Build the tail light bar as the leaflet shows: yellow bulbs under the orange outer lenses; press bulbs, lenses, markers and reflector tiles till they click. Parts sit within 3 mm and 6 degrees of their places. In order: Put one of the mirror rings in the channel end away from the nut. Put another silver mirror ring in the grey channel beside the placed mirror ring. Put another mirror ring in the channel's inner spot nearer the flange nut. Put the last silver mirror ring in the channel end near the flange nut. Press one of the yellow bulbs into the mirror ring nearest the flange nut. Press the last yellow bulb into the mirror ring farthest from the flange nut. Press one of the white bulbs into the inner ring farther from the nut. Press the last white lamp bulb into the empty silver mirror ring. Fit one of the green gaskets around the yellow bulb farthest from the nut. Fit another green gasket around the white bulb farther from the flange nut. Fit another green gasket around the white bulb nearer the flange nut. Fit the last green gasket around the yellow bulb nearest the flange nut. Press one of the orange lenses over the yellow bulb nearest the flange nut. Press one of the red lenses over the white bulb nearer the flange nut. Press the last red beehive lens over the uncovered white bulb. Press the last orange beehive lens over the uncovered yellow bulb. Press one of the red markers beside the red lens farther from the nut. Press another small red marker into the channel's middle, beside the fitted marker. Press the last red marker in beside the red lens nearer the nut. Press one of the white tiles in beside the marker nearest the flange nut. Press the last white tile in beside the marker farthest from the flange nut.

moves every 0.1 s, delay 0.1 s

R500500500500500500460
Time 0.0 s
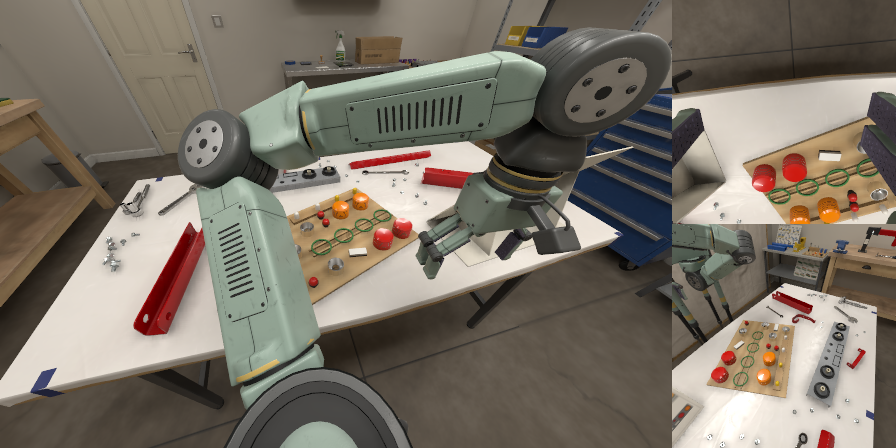C544 R550570305500600500401500483120e464534320 E490543

R492502504500497500460
R480504511500491500460
R470506517500486500460
R466507520500483500460
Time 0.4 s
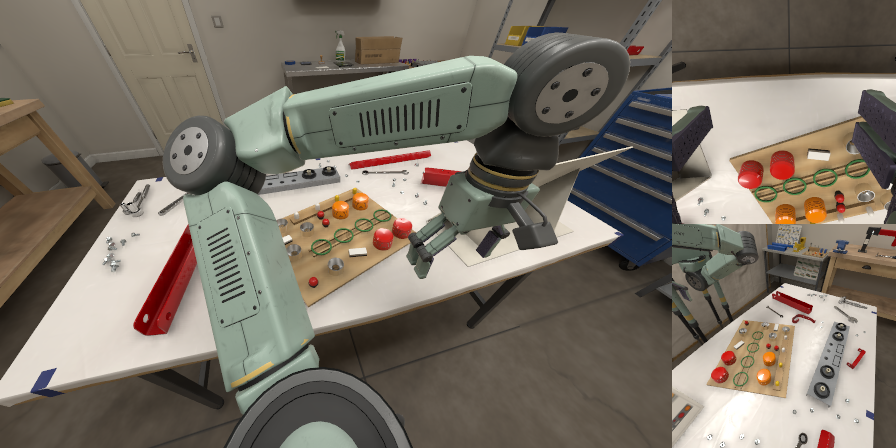C544 R544571308500600500403500474106e460536319 E490543

R466508519500483500460
R466508518500482500462
R469507518500482501500
R470506517500482501500
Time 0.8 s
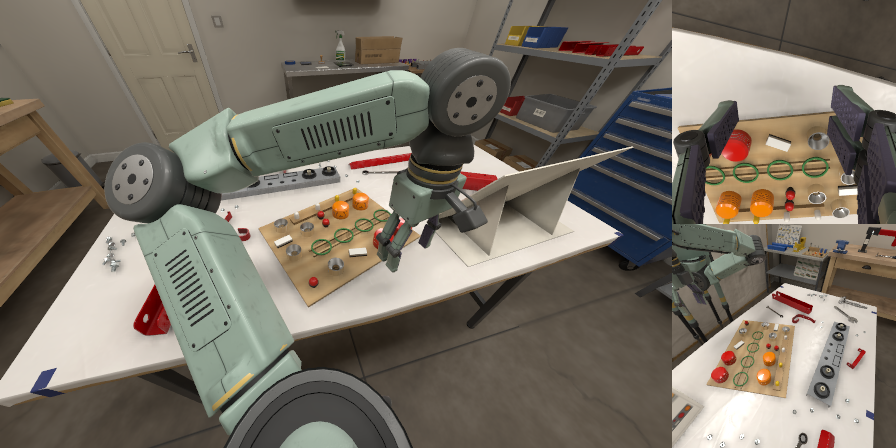C544 R529575316501600500414501449070e444541311 E490543

R471506517500482501500
R472506516500482500500
R472506516500481500500
R472506515500482501500
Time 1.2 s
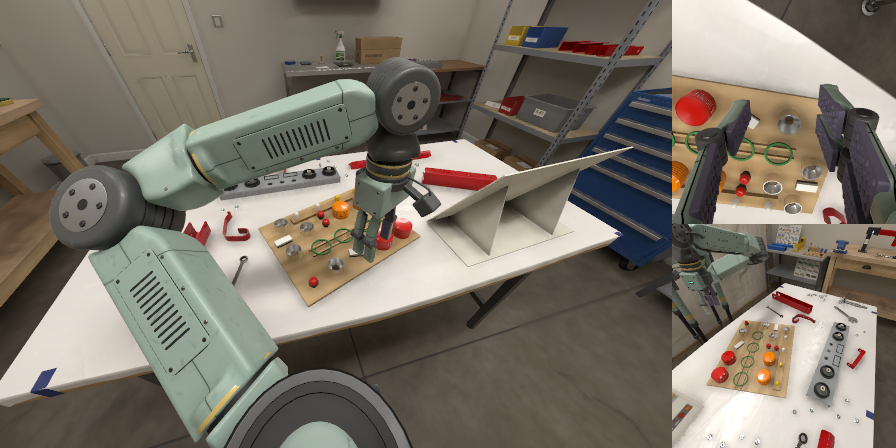C544 R516578324501600500431500427055e434544303 E490543

R472506515501482501500
R473506516501482500500
R473506516500482500500e487500481
R473506516500483501500
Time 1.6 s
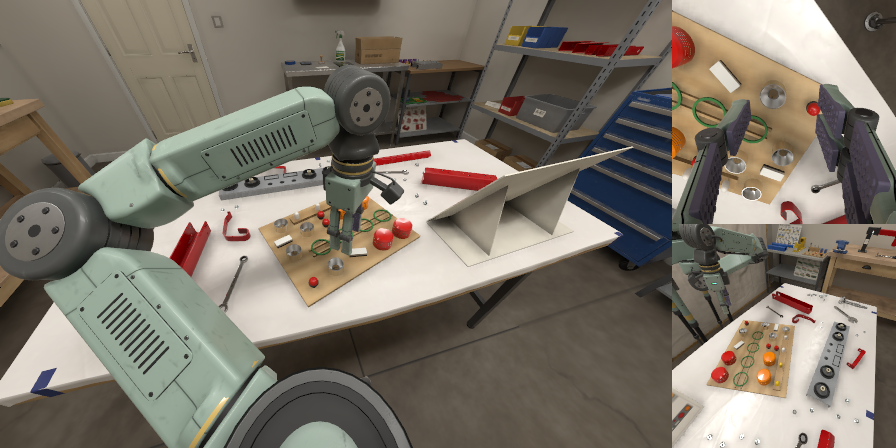C544 R504580331501600500454500411055e426546295 E490543

R471507516500482501500
R471507516500482500500
R471508516501481500500
R471508516501482501500
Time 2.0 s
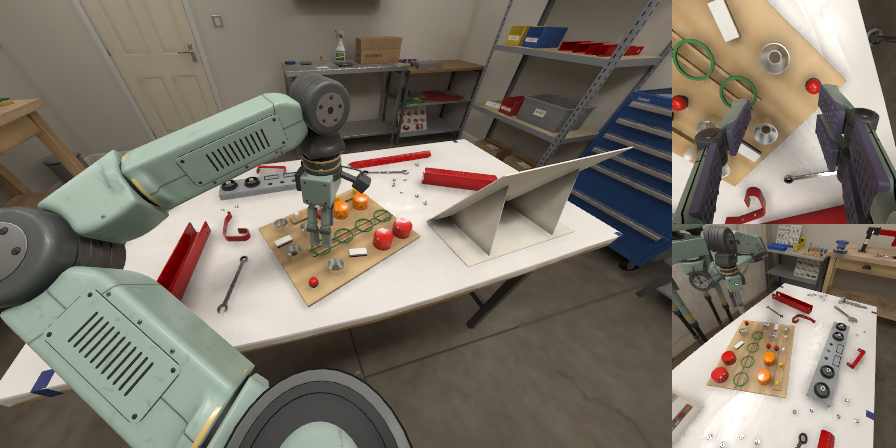C544 R491583338501600500480500402055e421547288 E490543

R470509517500482501500
R469511518500482500500
R470514517500483500500
R470517517500483501500
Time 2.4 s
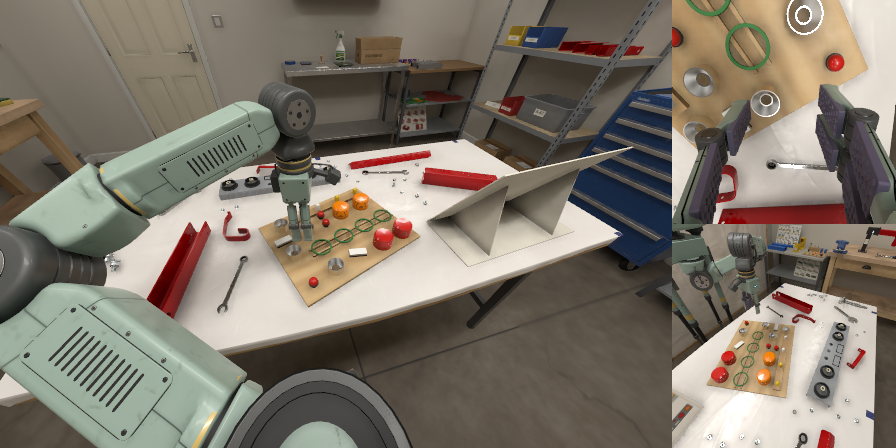C544 R478588345500600499507499400055e418548282 E490543

R477518514501486501500
R485518509501490500500
R493513504501494500500
hold
